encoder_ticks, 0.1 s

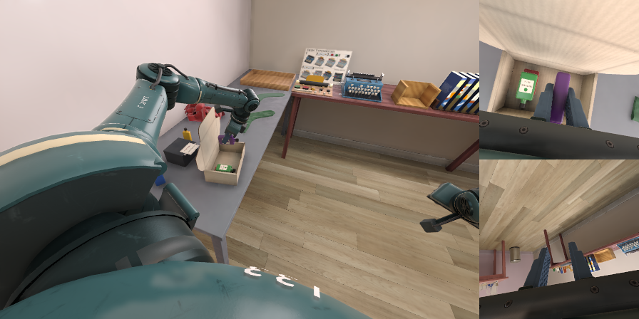R joints 47 13 -37 79 7 -75 -135, 676 -149 182, 72 -8 -69, 18 98 7, 30. L joints 99 57 -123 70 81 -86 141, 469 542 158, -21 42 -88, 81 57 8, 19. Torso joints 453. Base. Head 46 42. Camera 88 60 588, 52 53 -67, 72 -70 0
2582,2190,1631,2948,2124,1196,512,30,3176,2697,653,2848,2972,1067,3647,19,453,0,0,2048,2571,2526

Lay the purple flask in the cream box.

2647,2191,1634,2909,2279,1110,347,30,3086,2634,663,2751,2980,1057,3621,13,453,0,0,2048,2571,2526
